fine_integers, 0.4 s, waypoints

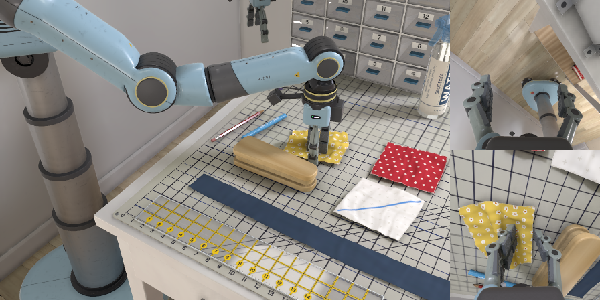R 588 -341 10, 1 0 -100, -50 -87 -1, 33. L 615 241 31, 0 0 -100, 0 -100 0, 104. Camera 265 -1106 665, 13 78 -61, 98 -20 -4
58775,-34091,969,-30275,8110,-162,3328,61484,24137,3053,-31412,4,10,10400

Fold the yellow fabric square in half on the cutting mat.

58773,-33987,494,-30264,8102,-169,2752,61506,24131,3034,-31409,5,2,10398
